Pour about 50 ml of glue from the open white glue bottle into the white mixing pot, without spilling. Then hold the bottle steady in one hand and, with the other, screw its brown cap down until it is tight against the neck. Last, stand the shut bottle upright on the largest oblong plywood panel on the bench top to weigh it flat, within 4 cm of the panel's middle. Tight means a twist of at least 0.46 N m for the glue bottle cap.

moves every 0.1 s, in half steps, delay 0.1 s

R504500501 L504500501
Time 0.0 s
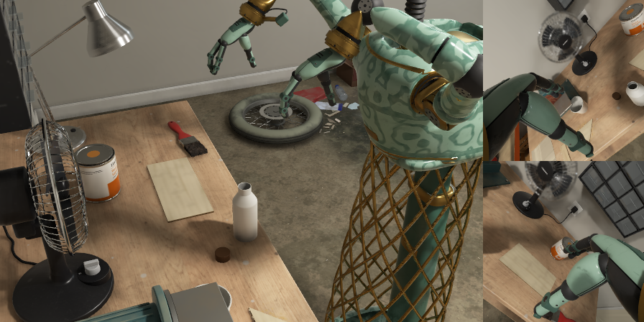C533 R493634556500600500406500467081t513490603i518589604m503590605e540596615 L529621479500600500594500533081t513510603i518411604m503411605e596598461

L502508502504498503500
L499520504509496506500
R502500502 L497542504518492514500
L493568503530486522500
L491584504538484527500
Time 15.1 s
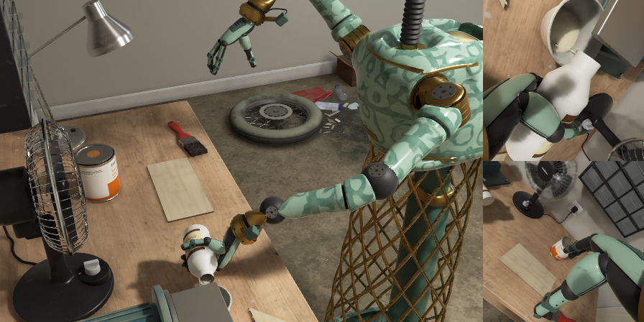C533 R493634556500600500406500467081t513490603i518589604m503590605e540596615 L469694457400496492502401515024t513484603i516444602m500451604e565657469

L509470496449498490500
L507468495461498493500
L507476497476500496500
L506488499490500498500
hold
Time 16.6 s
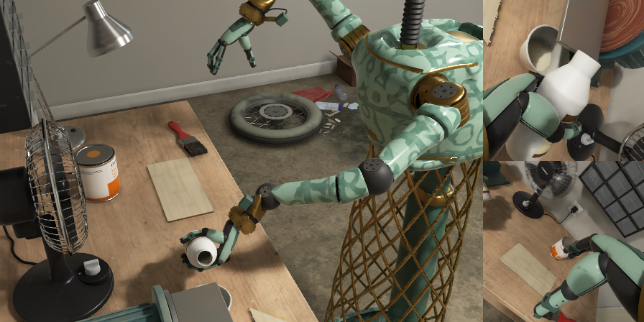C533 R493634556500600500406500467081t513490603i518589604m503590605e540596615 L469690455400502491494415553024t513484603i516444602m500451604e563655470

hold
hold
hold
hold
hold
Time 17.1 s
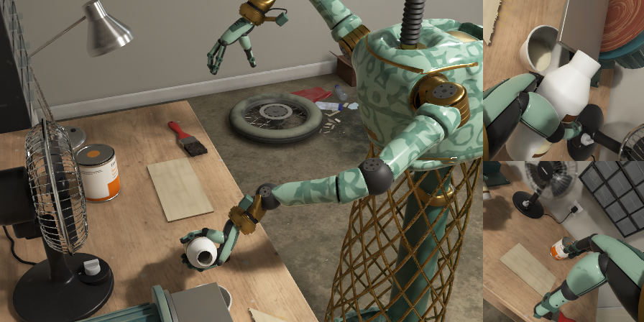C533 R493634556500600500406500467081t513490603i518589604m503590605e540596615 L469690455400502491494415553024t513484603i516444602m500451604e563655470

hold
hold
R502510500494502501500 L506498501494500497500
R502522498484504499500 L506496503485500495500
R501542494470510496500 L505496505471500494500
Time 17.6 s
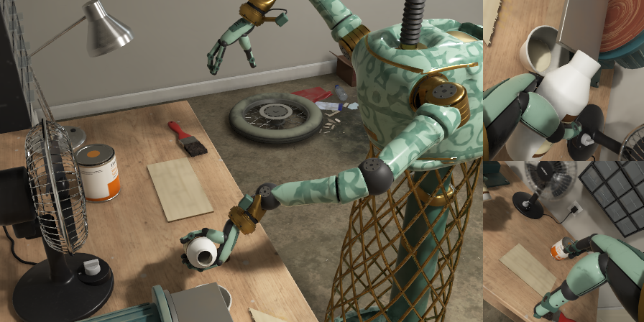C533 R493635556500600498406499467081t513490603i518589604m503590605e540596616 L469690455400502491493416554024t513484603i516444602m500451604e563655470

R500560492460514496500 L505494507461500493500
R500566492454514497500 L504494509455502489500
R501568492452514497500 L507496516455504491500
R502568490454514495500 L515502541460510496500e499518516
R502568488454514495500 L521508569465520500500e507524507
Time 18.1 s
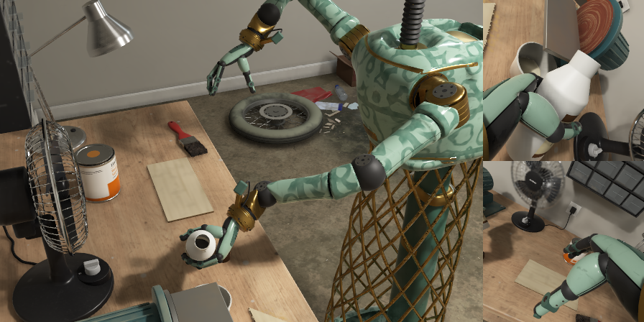C533 R492650553501593463402493480081t513490603i518589604m503590605e538607626 L469689457401507491489442580024t513484603i516444602m500451604e560655474

R503570486452514495500 L525510582469526502500
R505570487452514495500 L526510586473528503500
R503570486454514497500 L526510588473528503500
R500570488454516497500 L526512588473528503500
R500572488454516495500 L524512588473528503500
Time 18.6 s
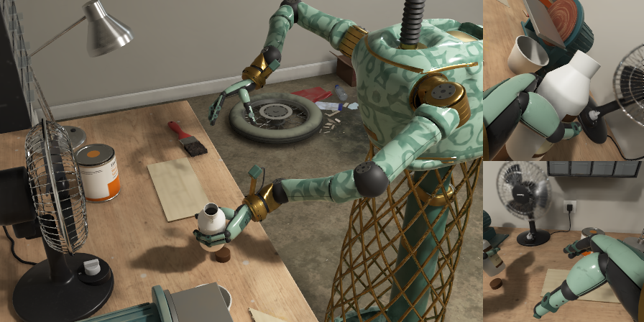C533 R492669548498568426400492496081t513490603i518589604m503590605e535627632 L474692480401506512509468594024t513484603i516445602m500451604e563660475

R501574486454516495500e484576479 L524512588473528503500
R503578476454514497500 L524512588475528503500
R503580464458512498500 L522512586475530503500
R501572453472508497500 L523516584473528503500
R500556447486504497500 L520522575475524501500
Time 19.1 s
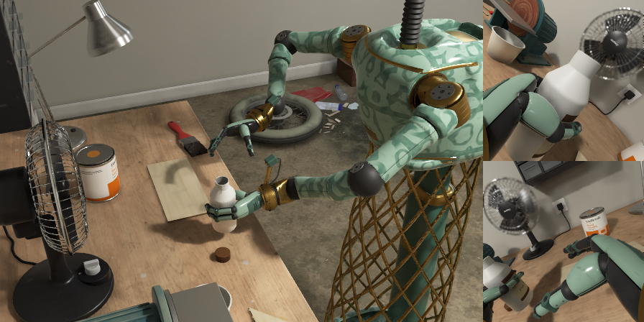C533 R490688542488532406401498512081t513490603i518589604m503590605e531650626 L480695505407510535535493594024t513484603i516445602m500451604e562664480

R500536457 L514528545485516501500
R501522472 L507528516
R501510486 L506522503
R503502496500500500500 L504512499
L505506497
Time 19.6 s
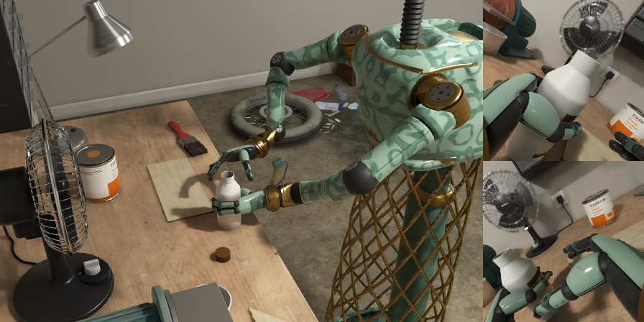C533 R490698532487526404401500514081t513490603i518589604m503590605e528659615 L482702516412513545546504589024t513484603i516445602m500451604e561667487

L504504499
L504504499
hold
hold
hold
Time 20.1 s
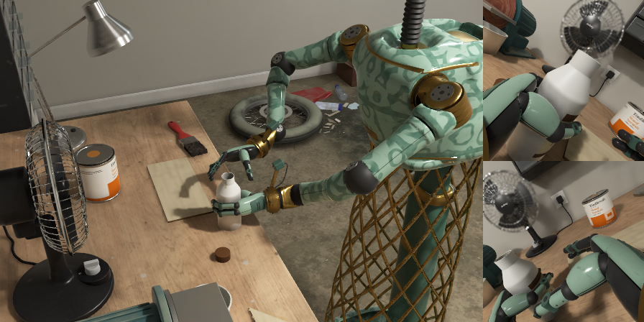C533 R490697533487526404401500514081t513490603i518589604m503590605e528659615 L482703516412513545546505589024t514484603i516445602m500451604e561668487

hold
R503498496
hold
hold
hold
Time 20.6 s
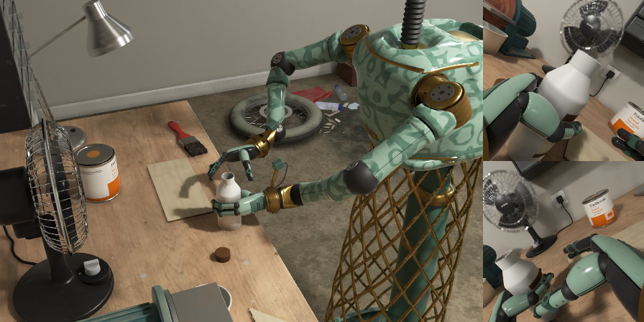C533 R490697532487526404401500514081t513490603i518589604m503590605e528659615 L482703516412514545546505589024t514484603i516445602m500451604e561668487

hold
hold
hold
hold
hold
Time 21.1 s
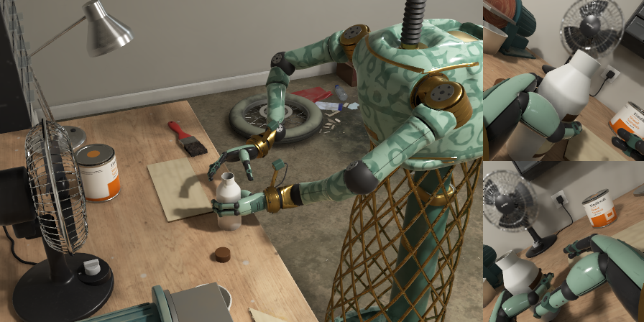C533 R490697532487526404401500514081t513490603i518589604m503590605e528659615 L482703516412514545546505589024t514484603i516445602m500451604e561668487

hold
hold
hold
L502498498500500500500
hold
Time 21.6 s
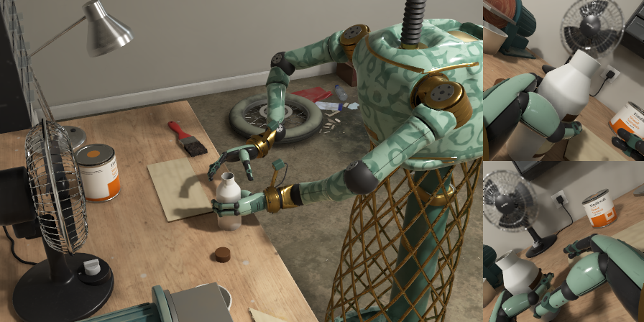C533 R490697532487526404401500514081t513490603i518589604m503590605e528659615 L482703516412514545546505589024t514484603i516445602m500451604e561668487

hold
hold
hold
L504498499
Lt502461485m504515494
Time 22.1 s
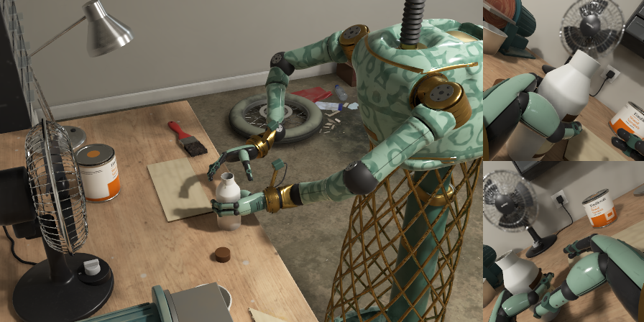C533 R490697532487526404401500514081t513490603i518589604m503590605e528659615 L482703516412514545546505589024t514484603i516445602m500451604e561668487

hold
hold
Lt502473493i500511498m499511496
Lt501493500i500502500m498503499
R502500498 Lt501500500i499499500m499499500
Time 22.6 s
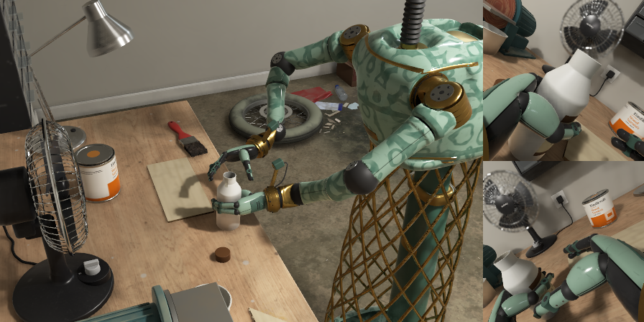C533 R490697533487526404401500514081t513490603i518589604m503590605e528659615 L482703516412514545546505589024t512485603i517445602m505451605e561668487

Lt501500500i499498500m499498500
Lt501500500i499497500m500497499
Lt500503500i500495500m500493499
Lt500512501i501483502m500474499
Lt499521500i502471501m500471500
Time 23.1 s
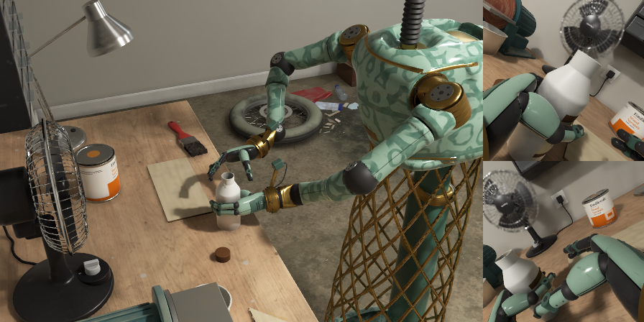C533 R490697532487526404401500514081t513490603i518589604m503590605e528659615 L482703516412514545546505589035t513490603i516439603m504446605e561668487

Lt500520499i502471498m500474501
Lt500511499i501487499m500484500
Lt500502500
Li500503501
hold
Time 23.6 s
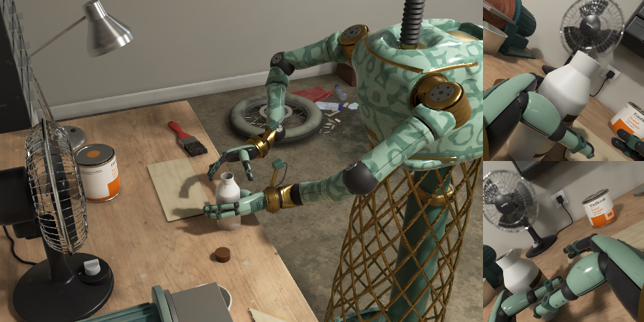C533 R490697533487526404401500514081t513490603i518589604m503590605e528659615 L482703516412514545546505589081t513512603i518410604m504412605e561668487

Lm500499500
L507498497
L520498492i500498499
L538496481i500497499
L566486464498502498500
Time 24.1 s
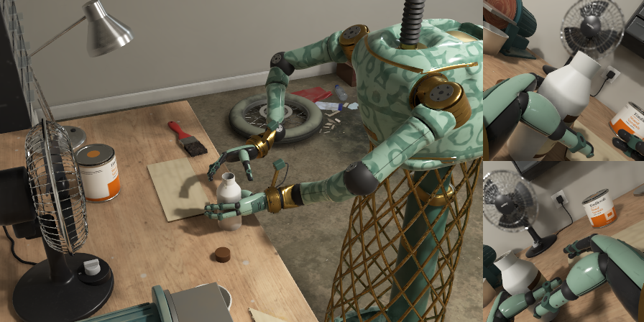C533 R490697533487526404401500514081t513490603i518589604m503590605e528659615 L484703516412514545546505589081t513511603i518413605m504410605e562668485

L576478451493506493500i500497499
L554476449479514484500
L523478455464520475500i500501500
L497482463459524468500i500501500
L484486468460526466500
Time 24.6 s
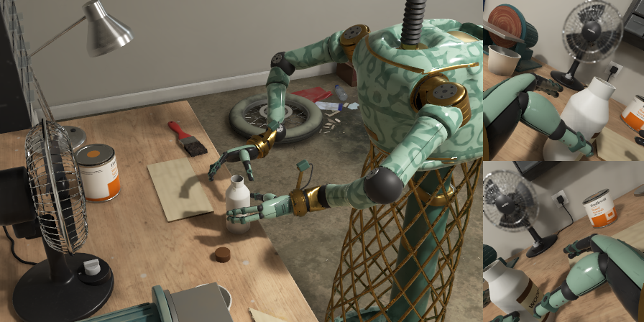C533 R490697532487526404401500514081t513490603i518589604m503590605e528659615 L497699504419532549554511583081t513510603i518411604m504410605e568657466

L481486472459526468500
L481486474457524467500
L481488474458524466500
L481488474458524466500
L481488474457524467500
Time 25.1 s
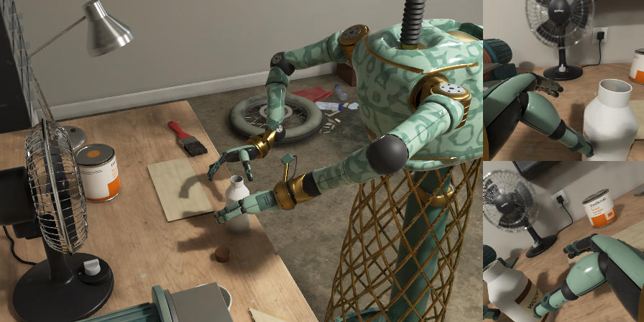C533 R490697532487526404401500514081t513490603i518589604m503590605e528659615 L492697496448573544577518561081t513510603i518411604m504410605e565635463

L480490476457524467500t500495501i500510501m500506500
L480490476460524466500t500489501m500512500
L481492474460524466500t500487501i500508501m500512500
L481498474457522467500t500495500i500506500m500505500
L483512481460520472500t500496500m500505500
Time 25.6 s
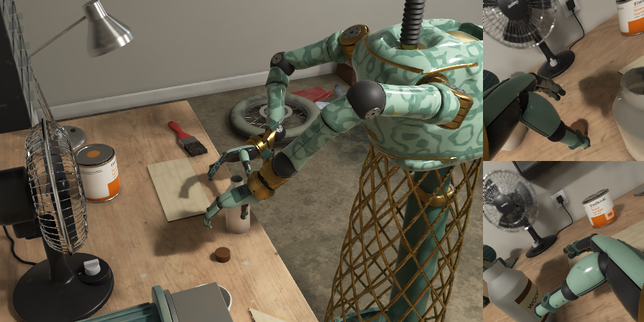C533 R490697532487526404401500514081t513490603i518589604m503590605e528659616 L488696488484597519593509535067t513500605i518421605m504421605e556617482

L490540490475514483500t500494501i500505501m500503500
L499562494487508491500t500499500i500501500m500501500
L505554493t500494500i500505500m500502500
L509534496t501483498i500512499m500506499
L509514498t500501500i500499500m500501500
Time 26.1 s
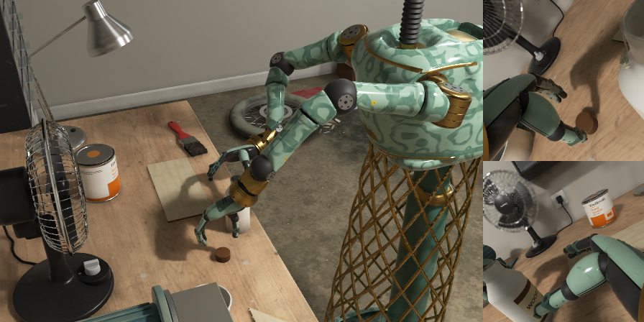C533 R490698533487526404401500514081t513490603i518589604m503590605e528659615 L484706485500600500598500522056t513495605i518427605m504425605e549627497

hold
L508500501t499510500i500493500
hold
R505500497 Lt500497500i500504500m500504500
R509502485 Lt500496500
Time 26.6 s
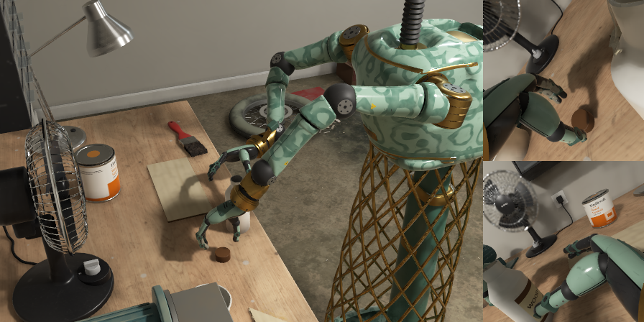C533 R490697533487526404401500514081t513490603i518589604m503590605e528659616 L485708485499600500597501523057t513496605i518426605m504426605e549628497

R513504474 Lt500499500i500501500m500501500
R519504465 Lt500488499i500508499m500504499
R522506457 Lt500500499i500501500m500501500
R519508455 Lt500500499
R515510454 Lt500504500
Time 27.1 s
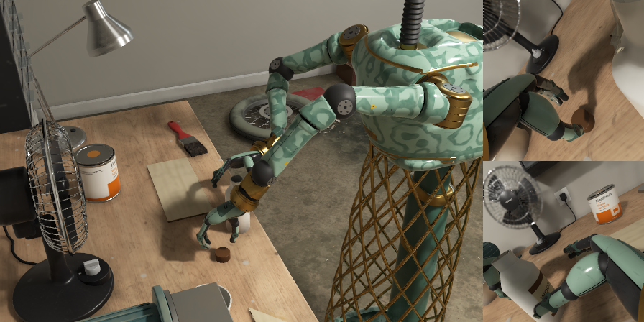C533 R493699525487526404401500514081t513490603i518589604m503590605e527661610 L485708485499600500597501523043t513487604i517433605m504431605e549628497

R507510452
R499510453
R497512453
R496512455t500505501i500495501m500495500
R498510459
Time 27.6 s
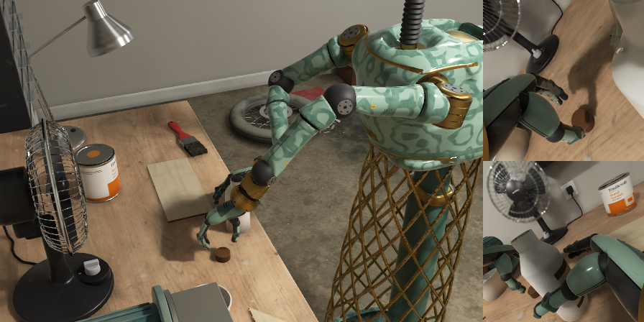C533 R494702512487525404401500514081t513490603i518589604m503590605e526665597 L485708485499600500597501523048t513491604i518431605m504430605e549628497

R498508467t500505501i500494501m500495500
R500504478t500506500i500495500m500495500
R500502488i500495500m500495500
Rt500505500i500496500m500495500
Rt500505500i500496500m500495500
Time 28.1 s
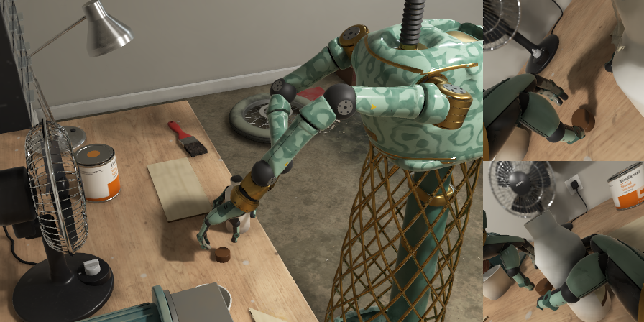C533 R493704504487526404401500514070t513499604i518579605m504581605e527667589 L485708484499600500597501523048t513491604i518431605m504430605e549628497

Rt500506500i500496500m500495500
Rt500505500i500496500m500495500 L506500499500502500500
Rt500505500i500496500m500495500 L506506499500508500500
Rt500505500i500496500m500495500 L506512499500516500500
Rt500505500i500496500m500495500 L506518499500522500500
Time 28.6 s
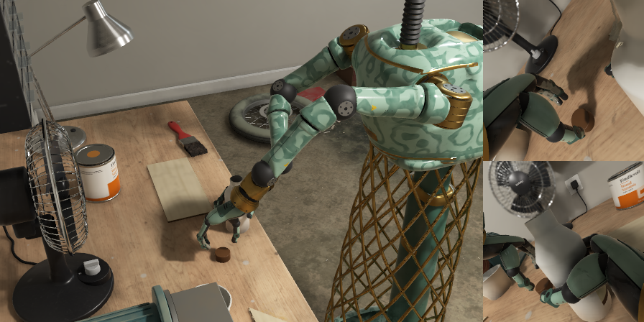C533 R493704504487526404401500514056t513505604i518573605m504574605e527667589 L485708484499600500598501520048t513491604i518431605m504430605e549628496

Rt500505500i500496500m500495500 L506522499500522500500
Rt500505500i500495500m500495500 L506528499500514500500
Rt500499500i501500500m500495500 L506530499
R504498501i500501500m500495500 L506522501
Rm500495500 L506512501
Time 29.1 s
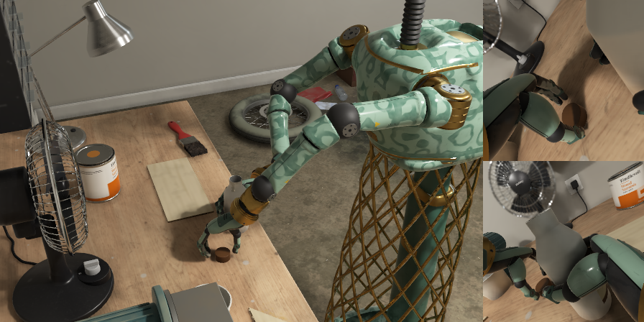C533 R492704504487526404401500514044t513510604i518568605m504566605e527667589 L485715484500600500600500506048t513491604i518431605m504430605e550636490

Rm500495500 L508504501
Rm500495500
Rm500495500
Rm500495500
Rm500497500
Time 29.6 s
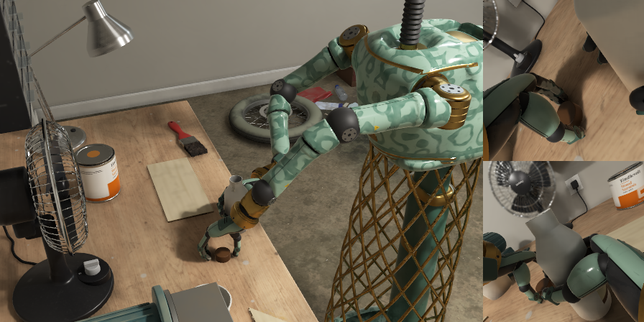C533 R493704504487526404401500514043t513508604i518570605m504559605e527667589 L485717484500600500600500506048t513491604i518431605m504430605e550637490

Rt500513499i500493500m500497499
R504498503t502529494i500482497m500493496 L506498499
Rt504540486i499474493m500487494
Rm500486494
Rt503532489i500483496m500485494
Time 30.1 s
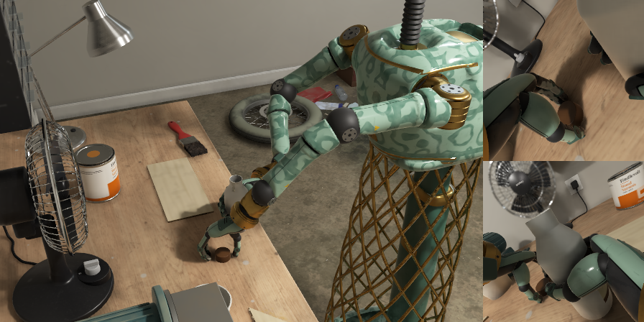C533 R493704504487526404401500514029t513518603i517561604m504557605e527667589 L485717484500600500600500506048t513491604i518431605m504430605e550637490

Rt502530490
Ri500485498 Lt500497500i500502500m500502500
Lt500494500i500505500m500505500
Lm500505500
Lt500495500i500505500m500505500
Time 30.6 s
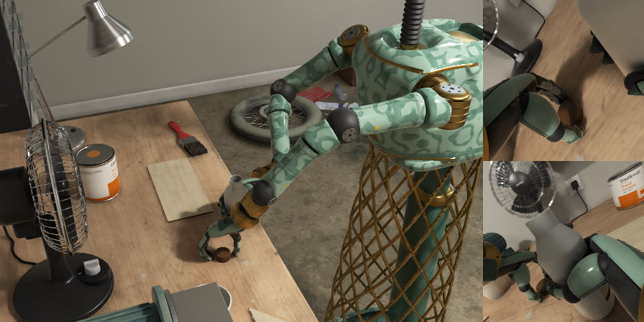C533 R493704504487526404401500514027t513518602i518560603m503555604e527667589 L485717484500600500600500506044t513489604i518433605m504432605e550637490

Lt500496500i500505500m500505500
Lt500496500i500505500m500505500
Lt500496500i500505500m500505500
Lt500501500i501500500m500505500
Li500499500m500503500
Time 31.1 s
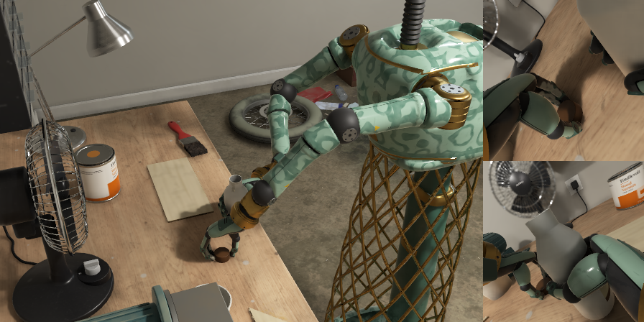C533 R493704504487526404401500514027t513518602i518561603m503555605e527667589 L485717484500600500600500506032t513484604i518439606m504440605e550637490

Lt500494499i500504499m500501499
Lt501486497i499509498m500502498
L506498499t501489498i500506499m500501499
Li500506499m500502500
Lt501490498i500507498m500504499
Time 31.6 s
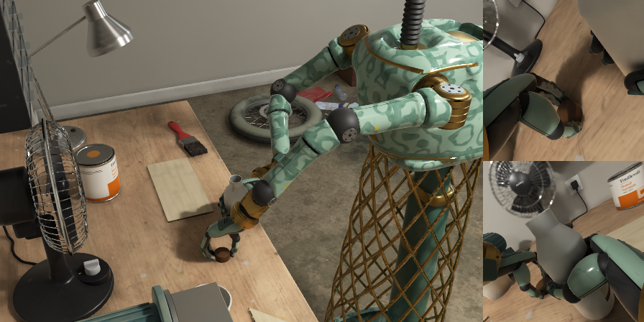C533 R493704504487526404401500514027t513518602i518561603m503555605e527667589 L485717484500600500600500506029t513483604i518440605m504441605e550637490

Lt501488498i499509498
Li499508498
hold
hold
Ri499483496m501486493
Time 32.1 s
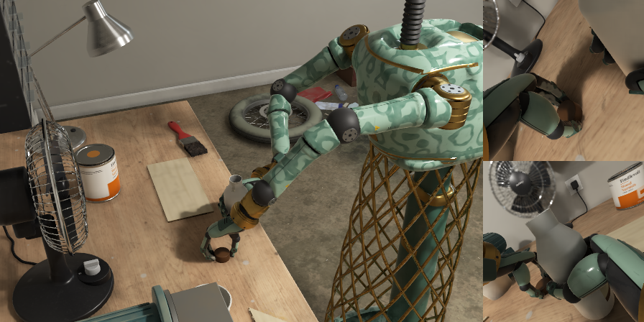C533 R493704504487526404401500514027t513518602i518561603m503555605e527667589 L485717484500600500600500506029t513482604i518441605m503441605e550637490

hold
Le501512492
Ri500485497
hold
Le503510494
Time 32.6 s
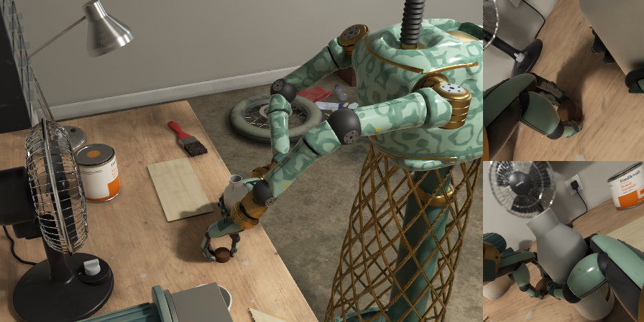C533 R493704504487526404401500514027t513518602i517560603m503555604e527667589 L485717484500600500600500506029t513482604i518441605m503441605e550637488

L506498503
Le504512491
hold
Le505516485
hold
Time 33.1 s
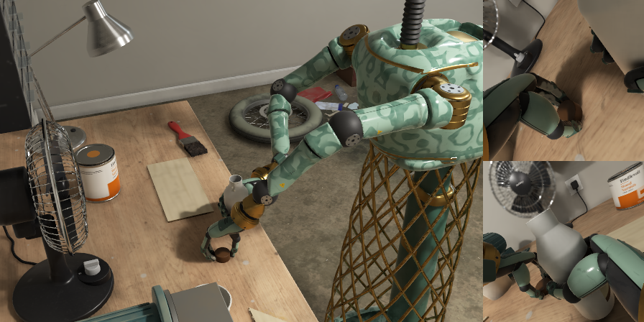C533 R493704504487526404401500514027t513518602i517560603m503555604e527667589 L485717484500600500600500506029t513482604i518441605m503441605e551638487

hold
Le507516483
hold
Le510520480
Lt500488498e513526474
